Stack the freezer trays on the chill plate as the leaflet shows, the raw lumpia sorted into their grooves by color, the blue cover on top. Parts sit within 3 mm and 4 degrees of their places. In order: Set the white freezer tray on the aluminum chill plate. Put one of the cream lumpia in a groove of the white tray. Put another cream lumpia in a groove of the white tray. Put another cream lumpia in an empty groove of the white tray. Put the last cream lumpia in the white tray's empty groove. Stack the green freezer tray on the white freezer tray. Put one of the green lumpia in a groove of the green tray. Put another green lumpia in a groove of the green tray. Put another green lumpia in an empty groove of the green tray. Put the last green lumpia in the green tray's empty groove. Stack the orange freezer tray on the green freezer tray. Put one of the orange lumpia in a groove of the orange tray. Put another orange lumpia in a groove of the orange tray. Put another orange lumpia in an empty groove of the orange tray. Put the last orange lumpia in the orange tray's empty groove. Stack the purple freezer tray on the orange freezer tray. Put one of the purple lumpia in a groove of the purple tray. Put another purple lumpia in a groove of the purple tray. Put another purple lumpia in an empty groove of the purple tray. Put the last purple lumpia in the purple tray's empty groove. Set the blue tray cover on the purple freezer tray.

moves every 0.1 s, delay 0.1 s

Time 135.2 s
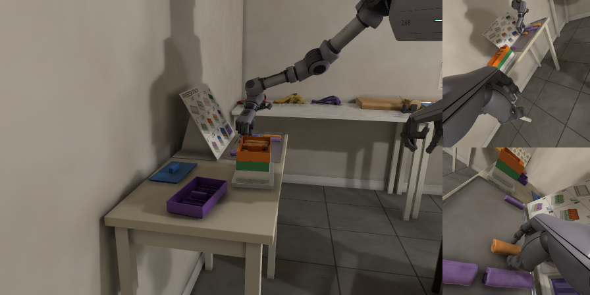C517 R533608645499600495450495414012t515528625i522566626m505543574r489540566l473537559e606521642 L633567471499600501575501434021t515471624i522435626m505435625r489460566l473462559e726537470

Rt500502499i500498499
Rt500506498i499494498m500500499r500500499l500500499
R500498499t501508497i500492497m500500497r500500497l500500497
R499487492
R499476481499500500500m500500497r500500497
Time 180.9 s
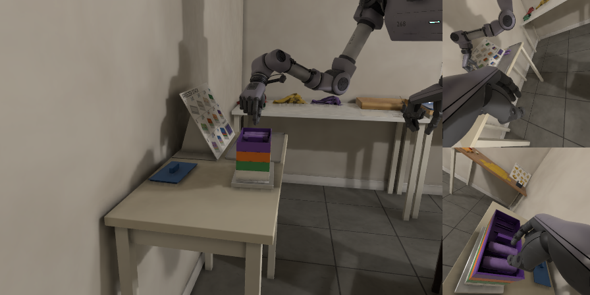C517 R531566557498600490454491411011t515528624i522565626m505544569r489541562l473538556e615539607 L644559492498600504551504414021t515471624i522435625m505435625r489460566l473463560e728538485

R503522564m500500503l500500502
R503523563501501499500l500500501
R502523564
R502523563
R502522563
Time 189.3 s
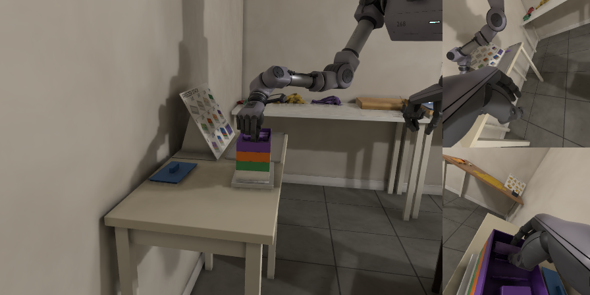C517 R526578524497597476454477414007t515531624i522562626m505545564r488542558l472539552e612531586 L644559492498600504551504414021t515471624i522435625m505435625r489460566l473463560e728538485

Rt500498500i500501500
Rt500497500i500501500
hold
Rt500497500
hold
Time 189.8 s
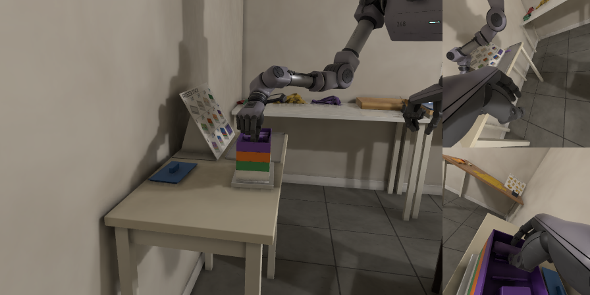C517 R526578524497597476454477414009t515530624i522563626m505545564r488541558l472539552e612531586 L644559492498600504551504414021t515471624i522435625m505435625r489460566l473463560e728538485

R500497500t499497500
R500481502
R501463506501500500500m500500501
R501455520502500500500t500500501i500501500m500499505r500499504l500499503
R503463536503500499500t501500501m500500506r500499506l500499505
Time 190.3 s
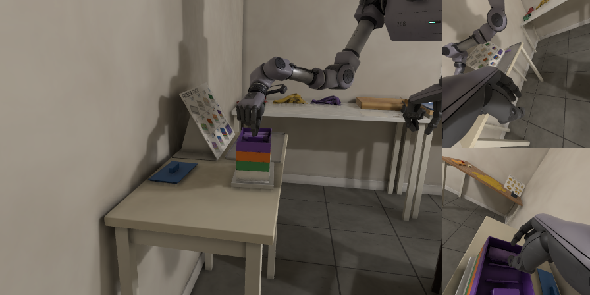C517 R526568525496597477454478414012t514527624i522564626m505545564r488541558l472539552e612531586 L644559492498600504551504414021t515471624i522435625m505435625r489460566l473463560e728538485

R504484555503501499500i500502500m500500506l500498505
R505506564503501499500i500501500m500500505r500500505l500499504
R505519569m500499504
R505521570502500499500l500500502
R505521570502500499500
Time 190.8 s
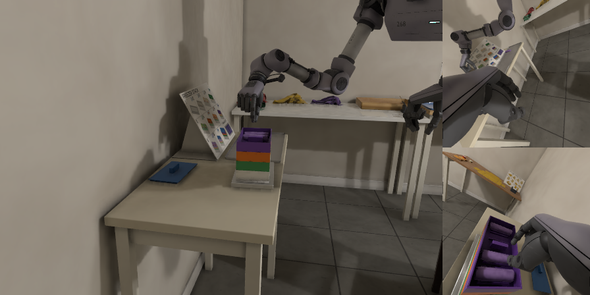C517 R529566555497598481453482414012t515527625i522565626m505544573r489540565l473537558e615538606 L644559492498600504551504414021t515471624i522435625m505435625r489460566l473463560e728538485

R505521568502500499500m500500501
R505522569503501499500
R505521569
R505520567502501500500
R505521570503501500500
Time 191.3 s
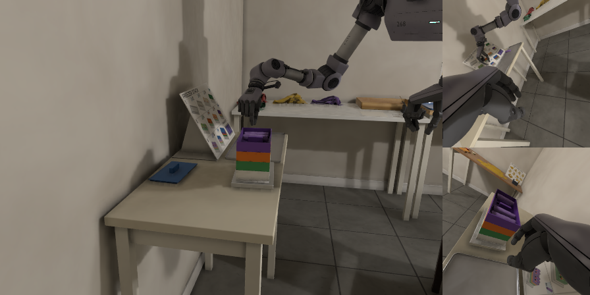C517 R532576591498599485452486414012t515527625i522565626m505543574r489540566l473537559e619538641 L644559492498600504551504414021t515471624i522435625m505435625r489460566l473463560e728538485

R505521569
R504521568502500499500
R504520568502501499500
R505521569503501499500
R505521569
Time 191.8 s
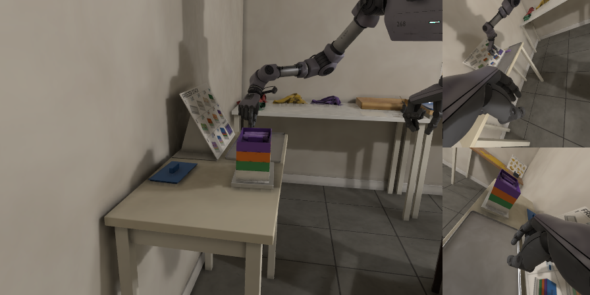C517 R535587627498599490450490414012t515527625i522565626m505543574r489540566l473537559e622524669 L644559492498600504551504414021t515471624i522435625m505435625r489460566l473463560e728538485

R505521569503501500500
R505520569503501500500
R505520565
R504522553502500500500
R502521536502500500500
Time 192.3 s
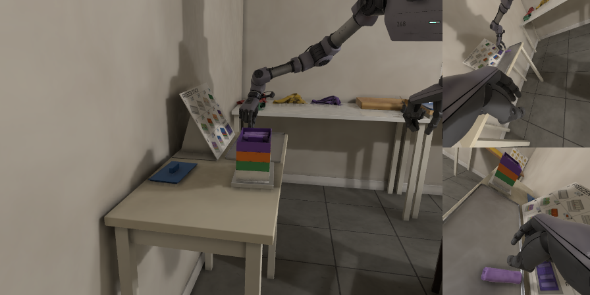C517 R538598662499600493449493414012t515527625i522565626m505543574r489540566l473537559e620514677 L644559492498600504551504414021t515471624i522435625m505435625r489460566l473463560e728538485

R502515518
R501506506
hold
hold
hold
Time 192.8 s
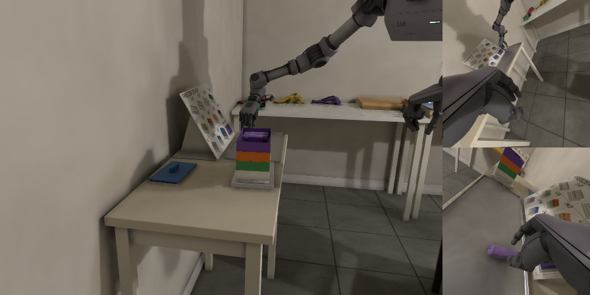C517 R539603669499600495449495414012t515527625i522565626m505543574r489540566l473537559e615515673 L644559492498600504551504414021t515471624i522435625m505435625r489460566l473463560e728538485

hold
hold
R500499499
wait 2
R500500500
hold
R500503500t500498500i500503500
R499510500
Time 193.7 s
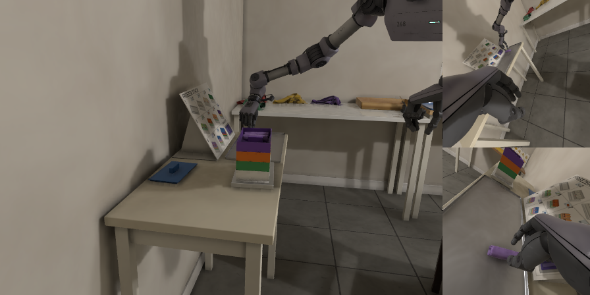C517 R539602669499600495449495414012t515527625i522565626m505543574r489540566l473537559e616515674 L644559492498600504551504414021t515471624i522435625m505435625r489460566l473463560e728538485

R499514500
R499514500500499500500
R500510500
R500505499
hold
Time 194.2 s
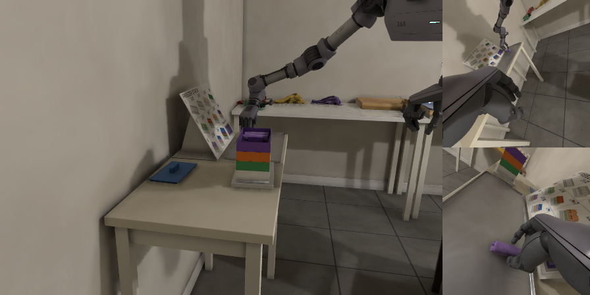C517 R538608669499600494450494414015t515525625i522568626m505543574r489540566l473537559e610518667 L644559492498600504551504414021t515471624i522435625m505435625r489460566l473463560e728538485

hold
hold
Rt501505500i500497500
Rt501506500i500495500
Rt500506500
Rt500505500i500495500
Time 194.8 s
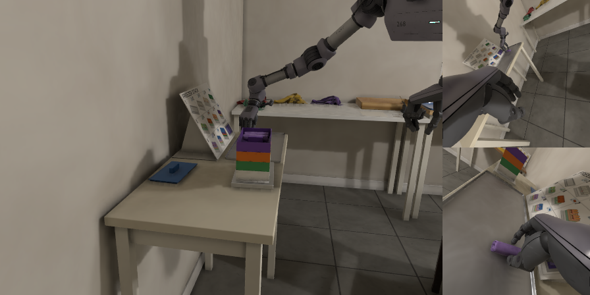C517 R538608669499600495450495413011t515528625i522566626m505543574r489540566l473537559e610518667 L644559492498600504551504414021t515471624i522435625m505435625r489460566l473463560e728538485

Rt500501500i500499500
Rt501505498i500495498m500500499r500500499l500500499
Rt501507497i500493497m500500497r500500497l500500497
hold
R499493496t501508498i500493498m500500497r500500497
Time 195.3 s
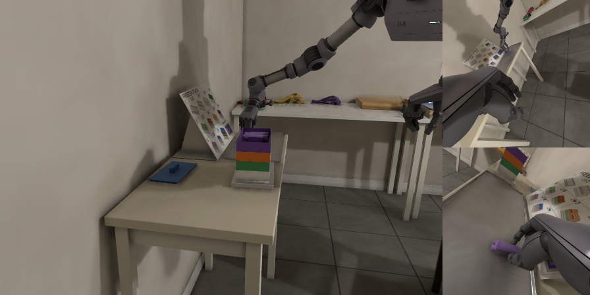C517 R538608669499600495450495413006t515531624i522563625m505544573r489540564l473538558e610518667 L644559492498600504551504414021t515471624i522435625m505435625r489460566l473463560e728538485

R498481487m500500497r500500497l500500498
R498473471501500500500t501507499m500500497l500500498
R498473452502500499500m500500497r500500497l500500498
R497475438
R495476434501499500500m500500497r500501498l500501498
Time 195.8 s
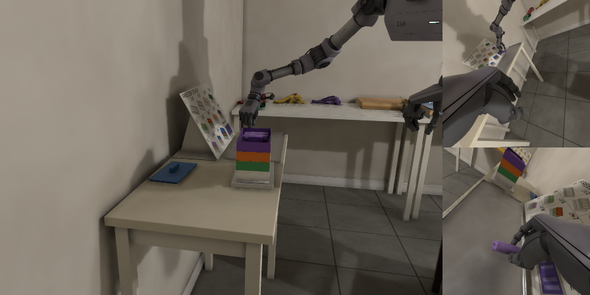C517 R537598654500600498450498413005t515533624i522562625m505544568r489540560l473537555e620516675 L644559492498600504551504414021t515471624i522435625m505435625r489460566l473463560e728538485

R495476434501499500500
R496476435501499500500
R496476434501500500500m500501498r500501499l500501499
R496477436502500500500
R495477437502499500500
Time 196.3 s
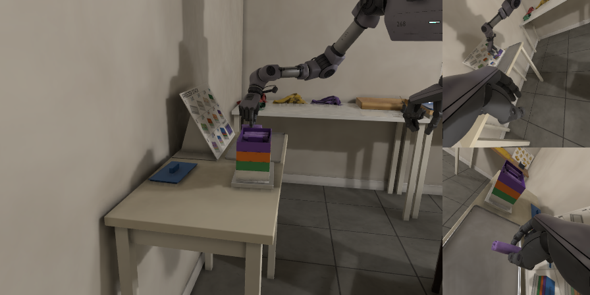C517 R535586620500600500451500413005t515533624i522562625m505544565r488542558l473539553e622526665 L644559492498600503551504414021t515471624i522435625m505435625r489460566l473463560e728538485

R495477437502499499500
R495477436502499499500
R496476435502499500500
R496476436502500500500
R496477437502500500500
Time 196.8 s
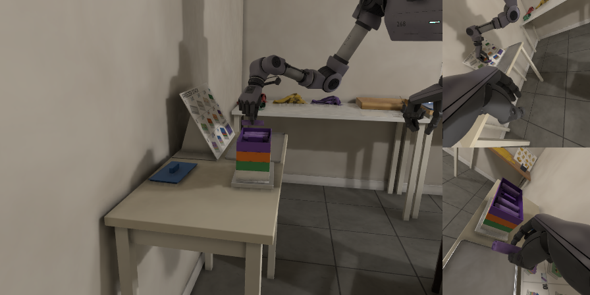C517 R532573587500600504452503412005t515533624i522562625m505545564r488542558l472539552e617539635 L644559492498600503551504414021t515471624i522435625m505435625r489460566l473463560e728538485

R496477436502499499500
R496476436503499500500
R496476436503499500500
R496477435502499500500
R496487438502499500500
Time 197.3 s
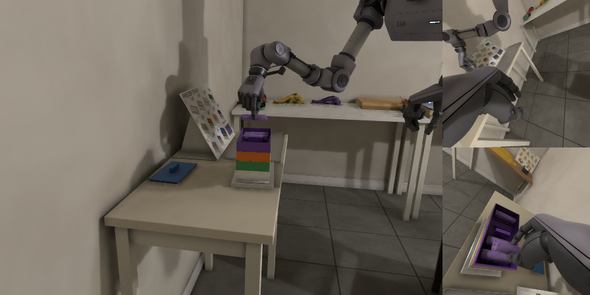C517 R530561554501600508453507412005t515533624i522562625m505545564r488542558l472539552e612535598 L644559492498600503551504414021t515471624i522435625m505435625r489460566l473463560e728538485

R496503440502500500500
R498521452502500500500
R499532474
R500530492
R500517500
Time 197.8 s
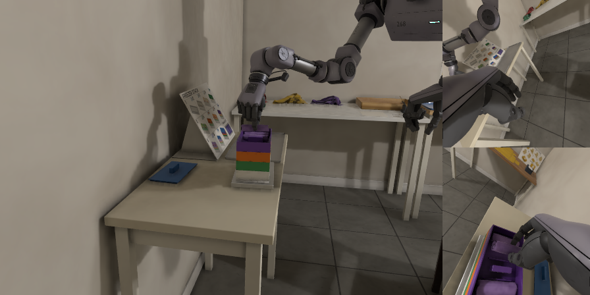C517 R528568531502599511453511412005t515533624i522562625m505545564r488542558l472539552e610525577 L644559492498600503551504414021t515471624i522435625m505435625r489460566l473463560e728538485

R499506501
R499501501
hold
hold
R500509501500499500500
R500517502500498500500
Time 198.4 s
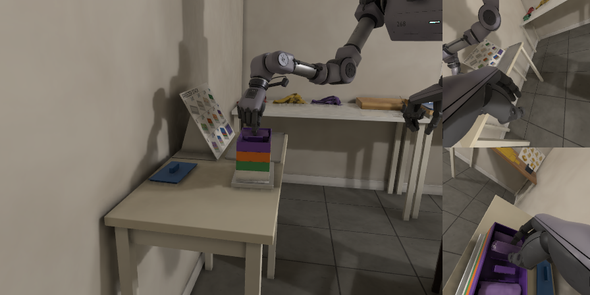C517 R528570531501599510453510412005t515533624i522562625m505545564r488542558l472539552e610526578 L644559492498600504551504414021t515471624i522435625m505435625r489460566l473463560e728538485

R500519502
R500515501
R500509500
hold
hold
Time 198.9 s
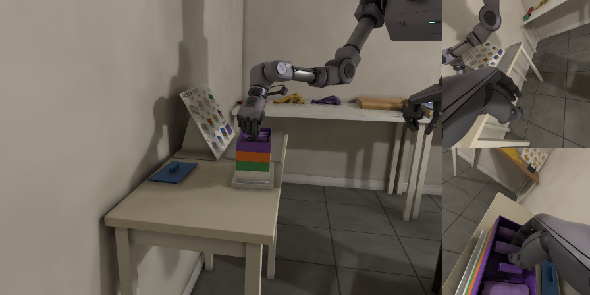C517 R528578532501599510455510411005t515533624i522562625m505545564r488542558l472539552e610526579 L644559492498600504551504414021t515471624i522435625m505435625r489460566l473463560e728538485

hold
Rt501503499i500497499 Lt500503500i500497500m500497500
Rt500499500i500499500
Ri500501500 Lt500502500
Ri500501500
Rt500499500i500502500
hold
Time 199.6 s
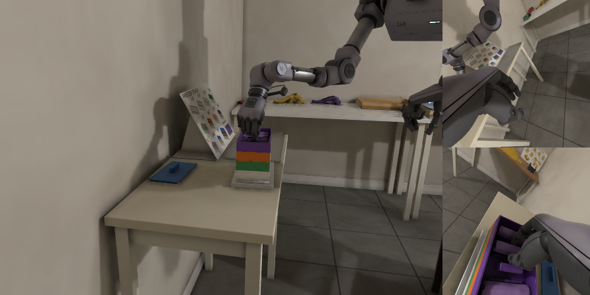C517 R528578532501599510455510411008t515531624i522563625m505545564r488542558l472539552e610526579 L644559492498600504551504414026t515474624i522433625m505432625r489460566l473463560e728538485

Rt500496500i500502500m500499504r500499503l500499503
Rm500499507r500499505l500499505
R500491502m500499507r500498506l500499505 L491503496500496500500
R501474504m500500506r500499505l500499504 L474507488500489500500
R505467518499500500500i500500501 L456512480500482500500
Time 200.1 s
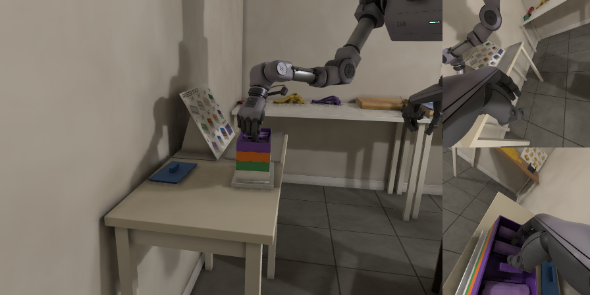C517 R528577532501599510455510411011t515528624i522565625m505543570r489541562l473538557e610526579 L643560492498600503553504415026t515474624i522432625m505432625r489460566l473463560e727539486

R512476540498501500500r500500502l500500502 L445515474499478499500
R519488559498501499500m500500501l500500501 L441518472499475499500
R521492566498501499500r500500501 L438518472499474499500
R520492565497501500500 L438518471498474499500
R521493566 L436518470498473499500
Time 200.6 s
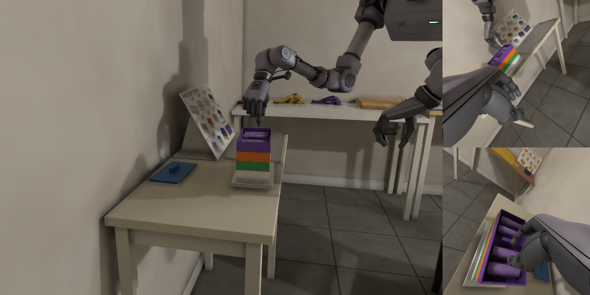C517 R535565552501600507453507412012t515527624i522565626m505543574r489540566l473538559e617537593 L615568479499600504581503441026t515474624i522432625m505432625r489460566l473463560e700546498

R521493567498501499500 L437518471498473500500
R520493565497501499500 L438517470497474500500
R520493565 L438518471497474500500
R520493565498500499500 L439518472497474500500
R519493558497501499500 L444516474498476500500
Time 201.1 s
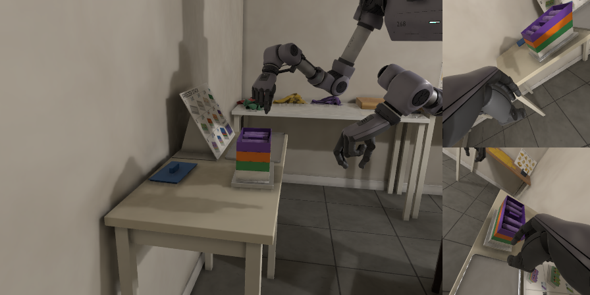C517 R546562586500600503452503412012t515527624i522565626m505543574r489540566l473538559e625541636 L583577464500600502599500484026t515474624i522432625m505432625r489460566l473463560e671541502

R517494549 L453513478498480500500
R512496532498500499500 L467508484498486500500
R506498516 L483504491
L496501497498497501500
hold
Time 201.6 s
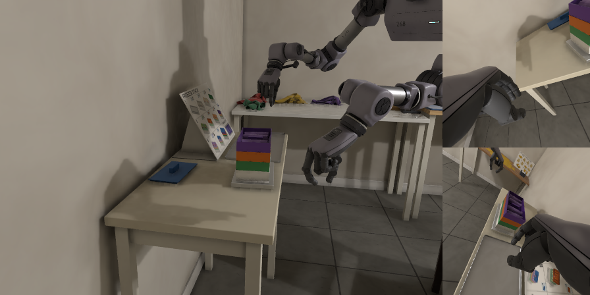C517 R553559607500600501451501413012t515527624i522565626m505543574r489540566l473538559e628519677 L562583455501600501599499514026t515474624i522432625m505432625r489460566l473463560e653531499

hold
hold
hold
L499501500
hold
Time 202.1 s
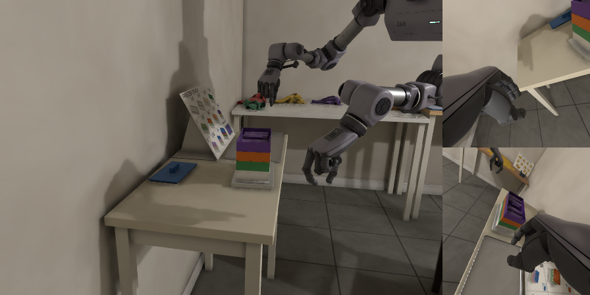C517 R553559606500600500451500413012t515527624i522565626m505543574r489540566l473538559e627518677 L562583455500600500599500515026t515474624i522432625m505432625r489460566l473463560e654532500

hold
L500500499
hold
B501500499
B505497495
B512490486
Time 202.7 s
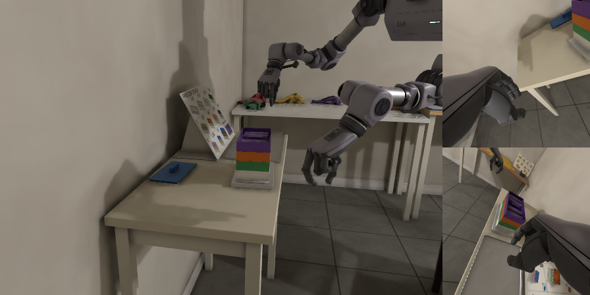C517 R553559607500600500451500413012t515527624i522565626m505543574r489540566l473538559e627518677 L562583454500600500599500515026t515474624i522432625m505432625r489460566l473463560e653531500

B522482475
B531474464
B539468456
B545462448
B549457443
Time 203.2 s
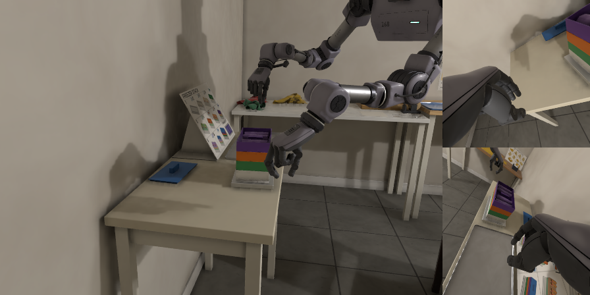C517 R542559623500600500443500418012t515527624i522565626m505543574r489540566l473538559e623518686 L536583471500600500600500505026t515474624i522432625m505432625r489460566l473463560e631531507

B551456441
B552455439
B550457442
B546460445
B542464450
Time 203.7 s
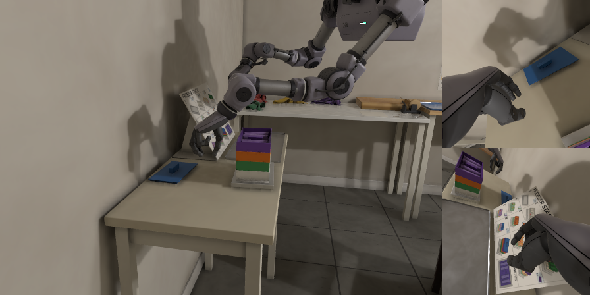C517 R523559663500600500427500432012t515527624i522565626m505543574r489540566l473538559e616518708 L485583516500600500599500484026t515474624i522432625m505432625r489460566l473463560e586531531

B536470458
B529476467
B520484477
B510492488
hold
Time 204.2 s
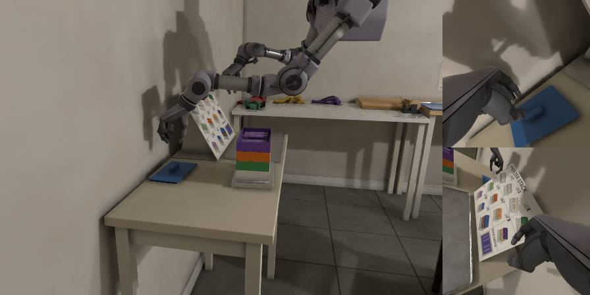C517 R515559692500600500418500443012t515527624i522565626m505543574r489540566l473538559e614518723 L457583552500600500595500470026t515474624i522432625m505432625r489460566l473463560e560531552

hold
hold
hold
hold
L502518496
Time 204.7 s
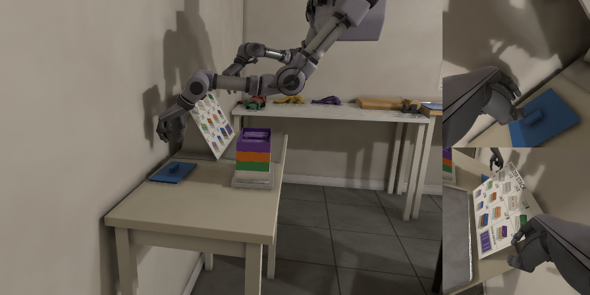C517 R516559693500600500418500443012t515527624i522565626m505543574r489540566l473538559e614518723 L457583552500600500595500470026t515474624i522432625m505432625r489460566l473463560e559531553

L503536492500499500500
L505543490
L503536492
L502522495
hold
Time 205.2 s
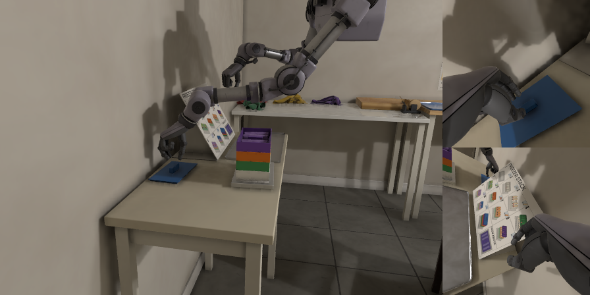C517 R516559693500600500418500443012t515527624i522565626m505543574r489540566l473538559e614518723 L458600549500600500596500471026t515474624i522432625m505432625r489460566l473463560e558531550

L500500500
L500500500500499500500
hold
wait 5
L501499500
hold
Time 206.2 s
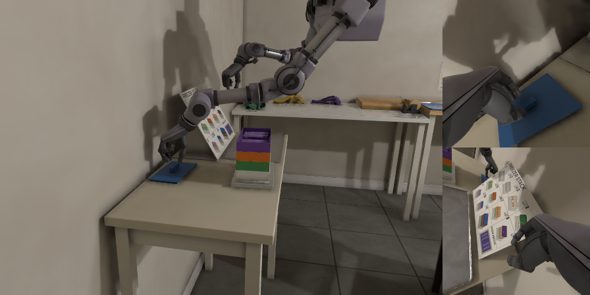C517 R516559693500600500418500443012t515527624i522565626m505543574r489540566l473538559e614518723 L458600549500600500596500471026t515474624i522432625m505432625r489460566l473463560e558531550

L500500500
hold
L499504500
L499512500
L499517500
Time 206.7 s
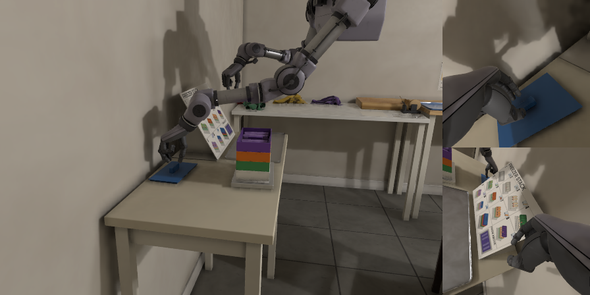C517 R516559693500600500418500443012t515527624i522565626m505543574r489540566l473538559e614518723 L458601549500600500596500471026t515474624i522432625m505432625r489460566l473463560e558531550

L500517500
L500512500
L500506500
hold
hold
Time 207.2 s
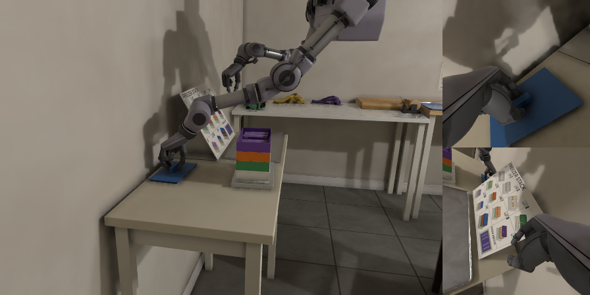C517 R516559693500600500418500443012t515527624i522565626m505543574r489540566l473538559e614518723 L458607549500600500596500471026t515474624i522432625m505432625r489460566l473463560e554528550

Lt500498500i500501500m500501500
L500500500t500494500i500504500m500504500
hold
Lt500495500i500504500m500504500
Lt500496500i500505500m500504500
Lt500496500m500504500
Lt499500500i500505500m500504500
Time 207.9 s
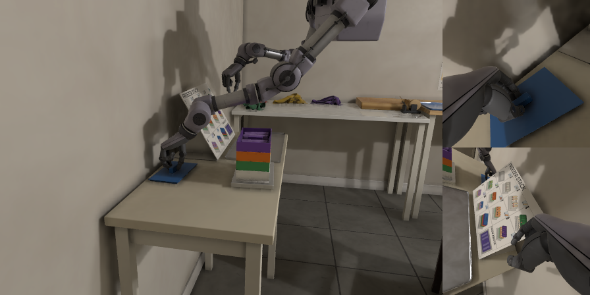C517 R516559693500600500418500443012t515527624i522565626m505543574r489540566l473538559e614518723 L458607549500600500596500471015t515467625i522437625m505437625r489460566l473463560e554528550

Lt500497499i500501500m500501500
Lt501491497i500504498m500503498r500499498l500499498
Lt502484495i500505498m500505498r500500497l500500497
L500497500t502483494i499507497m500506497
L499482500r500500497l500500498
L501465500i499508497m500507497r500500497l500500498
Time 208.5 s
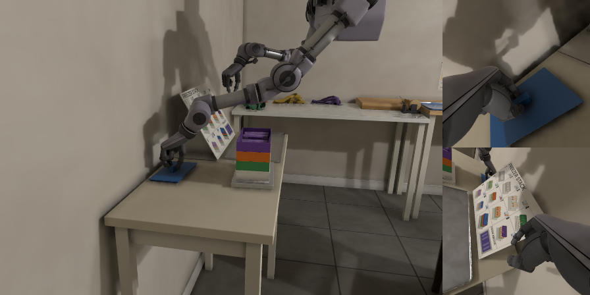C517 R516559693500600500418500443012t515527624i522565626m505543574r489540566l473538559e614518723 L458606549500600500596500471011t515465624i522439625m505439625r489460563l473463557e554528550

L507450499500499500500t501486495l500500498
L517444498500498500500r500500497l500500498
L533449497500497500500
L547461495500497499500r500499497l500499498
L557470494500497499500
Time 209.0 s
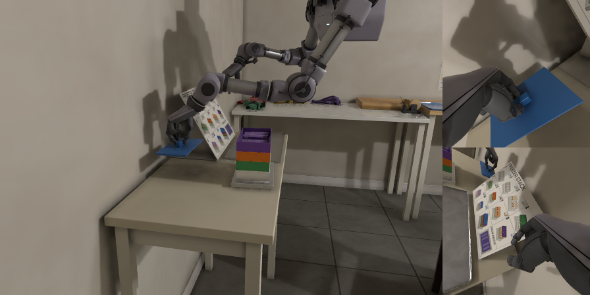C517 R516559693500600500418500443012t515527624i522565626m505543574r489540566l473538559e614518723 L467582548499600500597501475011t515465624i522439625m505439625r489460559l473462555e568537551

L560473494501497499500
L560475494501498499500r500499498l500499498
L560475494500498499500
L560475493500498499500
L561476494500498499500
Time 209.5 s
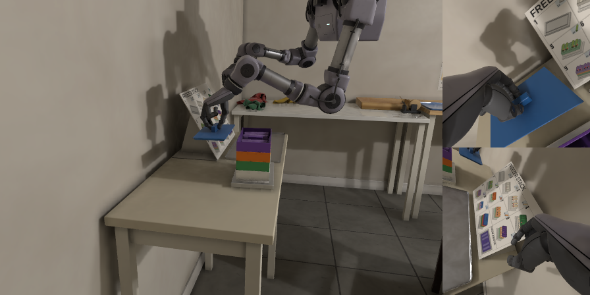C517 R516559693501600500418500443012t515527624i522565626m505543574r489540566l473538559e614518723 L498568544499600499598501479011t515465624i522439625m505439625r488458556l472461552e594547551

L562479494500497498500t502486496r500499500l500499499
L558486495501497498500
L541504496
L523519497
L509518499
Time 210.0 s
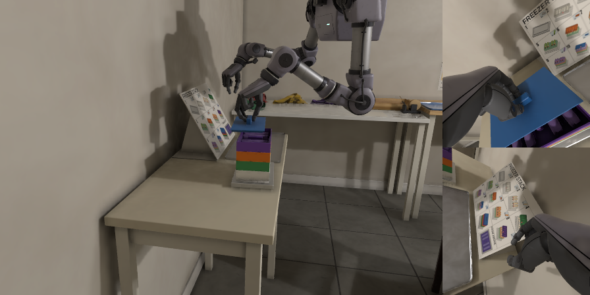C517 R516559693501600500418500443012t515527624i522565626m505543574r489540566l473538559e614518723 L525563541500600500599500483011t515465624i522439625m505439625r488457556l472460551e618548550

hold
L500501500
L500500500
L501500500
L506502499499500501500
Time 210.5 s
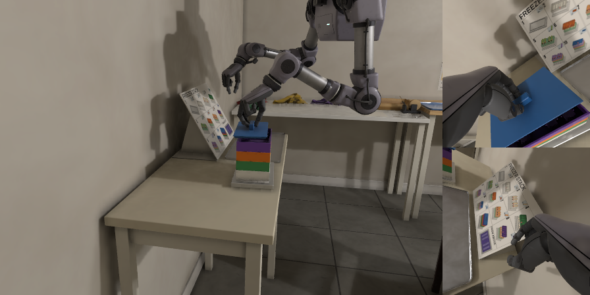C517 R516559693500600500418500443012t515527624i522565626m505543574r489540566l473538559e614518723 L527566541500600500599500483011t515465624i522439625m505439625r488457556l472460551e623547549

L510505498498501501500
L509507499
L504507500
L500506500
L500506500
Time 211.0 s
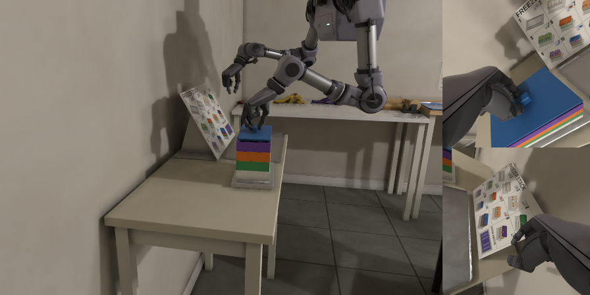C517 R516559693500600500418500443012t515527624i522565626m505543574r489540566l473538559e614518723 L530569540499600498598500482011t515465624i522439625m505439625r488457556l472460551e628546550

L500505500
L500504500
L500503500
hold
hold
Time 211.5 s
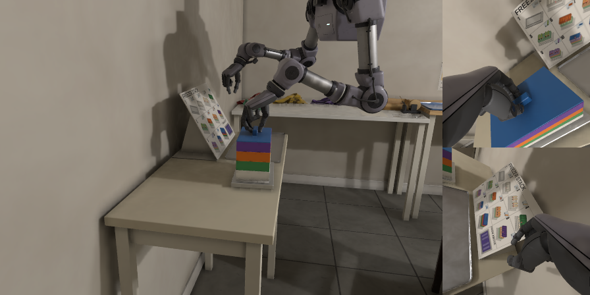C517 R516559693500600500418500443012t515527624i522565626m505543574r489540566l473538559e614518723 L530571540499600498598500482011t515465624i522439625m505439625r488457556l472460551e629546549

Lt498505500i500497500m500497500
Lt498506500
Li500497500
Lt499507500i500497500m500497500
Lt499504500i500496500m500496500
Lt500502500
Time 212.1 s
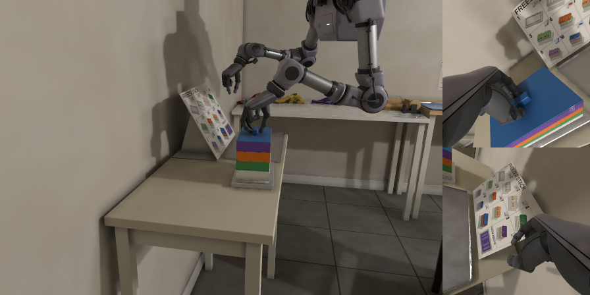C517 R516559693500600500418500443012t515527624i522565626m505543574r489540566l473538559e614518723 L530571540500600498598500482022t513473624i522435625m505435625r488457556l472460551e629546549

hold
hold
hold
L500483495t502504500i500496500m500496500r500503510l501503509
L500468488t502506500i501494500m500494500
L500473473
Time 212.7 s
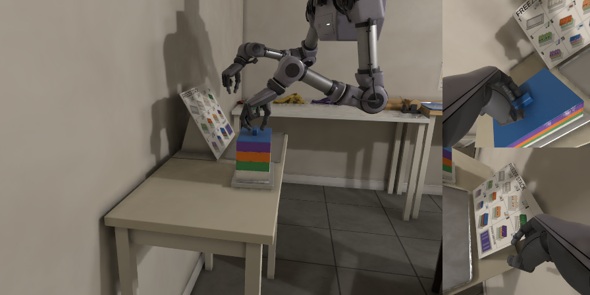C517 R516559693500600500418500443012t515527624i522565626m505543574r489540566l473538559e614518723 L530567539499600499598500482029t514475624i522431625m505431625r489459560l473462555e628546548

L500489462500500500500
L501497455
L500498456
L500498459
L500499472
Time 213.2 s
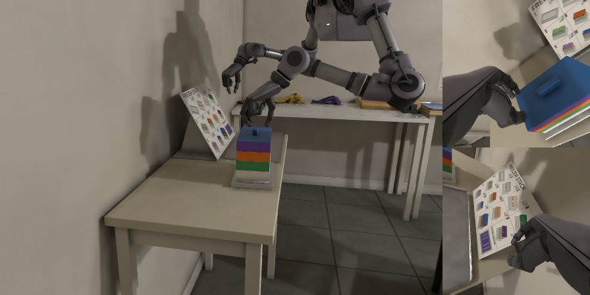C517 R516559693500600500418500443012t515527624i522565626m505543574r489540566l473538559e614518723 L529561519500600498598500482038t515479624i523427625m505427625r489460566l473463560e631533501

L500500488
hold
hold
hold
hold
